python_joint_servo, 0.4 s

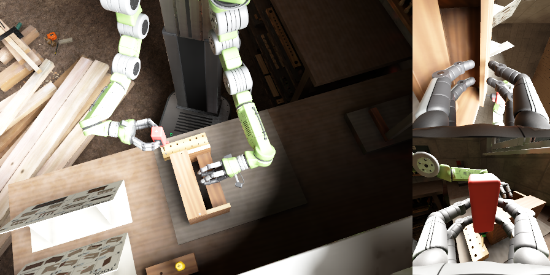R joints 5 -8 48 63 130 -129 57, 473 15 1062, -11 98 -16, 99 11 0, 35, tips 18 -22 144, 18 29 147, -18 29 147, -18 -22 144. L joints 33 -11 70 22 111 -108 115, 567 219 974, 51 -83 -24, 12 -21 97, 23, tips 19 19 147, 18 -20 146, -18 -19 146, -18 19 147. Torso joints 756. Base. Camera 888 334 2208, -37 -11 -92, -24 97 -2
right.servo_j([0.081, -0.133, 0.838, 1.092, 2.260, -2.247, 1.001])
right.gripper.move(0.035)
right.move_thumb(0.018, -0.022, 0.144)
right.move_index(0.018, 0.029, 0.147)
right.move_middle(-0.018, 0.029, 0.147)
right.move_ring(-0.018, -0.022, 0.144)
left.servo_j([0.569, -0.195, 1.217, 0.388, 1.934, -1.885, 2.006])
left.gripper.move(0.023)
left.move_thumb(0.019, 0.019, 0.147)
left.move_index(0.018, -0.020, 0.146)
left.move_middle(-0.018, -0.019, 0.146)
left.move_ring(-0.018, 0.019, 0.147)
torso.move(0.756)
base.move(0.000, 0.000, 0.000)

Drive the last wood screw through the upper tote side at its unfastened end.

right.servo_j([0.079, -0.123, 0.817, 1.077, 2.250, -2.239, 0.969])
right.gripper.move(0.020)
right.move_thumb(0.018, 0.015, 0.124)
right.move_index(0.018, -0.027, 0.111)
right.move_middle(-0.018, -0.026, 0.112)
right.move_ring(-0.018, 0.025, 0.114)
left.move_thumb(0.019, 0.020, 0.147)
left.move_index(0.018, -0.020, 0.147)
left.move_middle(-0.018, -0.020, 0.147)
